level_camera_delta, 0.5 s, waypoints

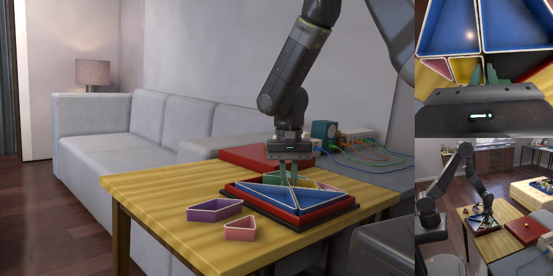R 234 282 814, 10 99 -2, -99 11 12, 14. Base. Camera 1114, 1 20 98, 100 -6 0

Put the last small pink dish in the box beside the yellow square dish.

R499478497500500500508
